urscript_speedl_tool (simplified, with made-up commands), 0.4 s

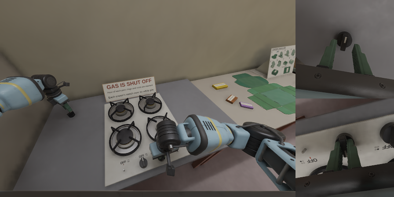R 66 518 159, 0 100 0, -95 0 -30, 11. L -511 489 423, 1 100 1, 89 0 -46, 31. Base. Head 0 44. Camera 554, 0 69 73, 100 0 0

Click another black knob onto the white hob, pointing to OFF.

right: speedl(in_tool([0.000, 0.000, -0.006, 0.00, 0.00, 0.00]), a=5)
right: rq_move(255)
left: speedl(in_tool([0.000, 0.000, 0.000, 0.00, 0.00, 0.00]), a=5)
left: rq_move(182)
set_base([0.000, 0.000, 0.000])
set_head([0.00, 0.00])
